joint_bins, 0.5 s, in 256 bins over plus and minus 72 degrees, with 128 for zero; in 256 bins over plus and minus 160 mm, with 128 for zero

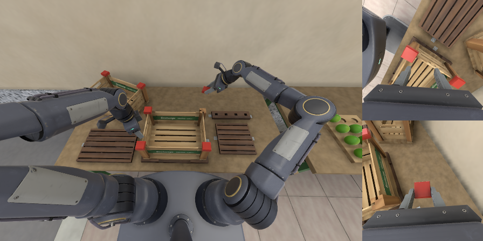R joints 34 57 59 72 -40 57 -54, 635 -156 209, 26 54 -80, 94 -35 7, 42. L joints 102 -7 105 124 -10 52 -53, 335 203 228, 5 -9 -99, 88 47 0, 60. Torso joints 536. Base. Camera 44 0 747, 56 1 -83, 1 -100 0

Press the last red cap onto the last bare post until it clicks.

144 118 139 165 130 124 117 72 129 128 128 128 129 128 127 140 128 128 128 128
